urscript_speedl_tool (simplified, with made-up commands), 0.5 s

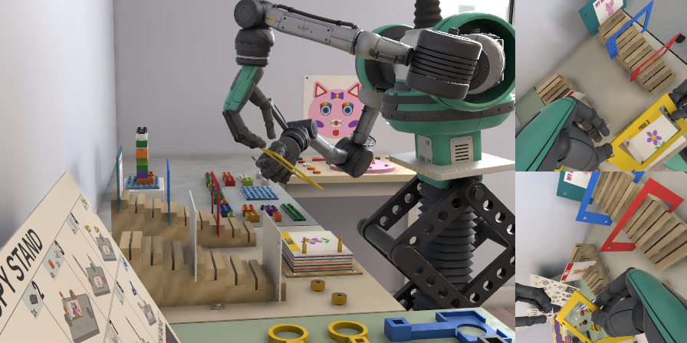R 41 194 1251, 9 -11 -99, -71 69 -15, 0, tips 15 41 124, 20 55 126, 4 53 125, -13 50 122, -28 51 109. L 14 131 1118, 55 83 13, 83 -56 3, 9, tips 16 -35 124, 21 -59 125, 4 -58 125, -13 -55 122, -27 -57 109. Base. Camera 391, 0 17 98, 100 -1 0

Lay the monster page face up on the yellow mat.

right: speedl(in_tool([-0.076, 0.007, -0.010, -0.23, -0.04, 0.56]), a=5)
right: rq_move(255)
right: set_thumb([0.000, 0.000, 0.000])
right: set_index([0.000, 0.000, 0.000])
right: set_middle([0.000, 0.000, 0.000])
right: set_ring([0.000, 0.000, 0.000])
right: set_little([0.000, 0.000, 0.000])
left: speedl(in_tool([-0.123, -0.024, 0.062, 0.63, -0.06, -0.08]), a=5)
left: rq_move(216)
left: set_thumb([-0.002, 0.000, 0.001])
left: set_index([0.000, 0.000, 0.000])
left: set_middle([0.000, 0.000, 0.000])
left: set_ring([0.000, -0.004, 0.000])
left: set_little([-0.001, -0.006, 0.000])
set_base([0.000, 0.000, 0.000])
